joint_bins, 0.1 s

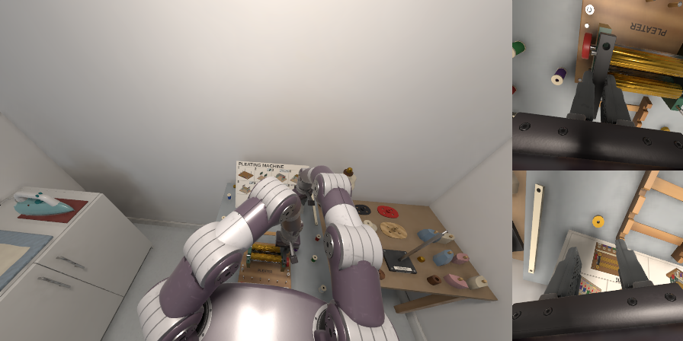R joints -3 60 18 56 0 45 -27, 582 -166 153, 1 0 -100, -50 87 0, 46. L joints -45 49 16 96 0 18 45, 345 -90 131, 0 0 -100, 1 100 0, 15. Torso joints 840. Base. Camera 26 7 920, 72 7 -69, 10 -100 0

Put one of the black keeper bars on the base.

128 128 128 128 128 128 128 125 128 129 128 127 128 127 128 18 128 128 128 128
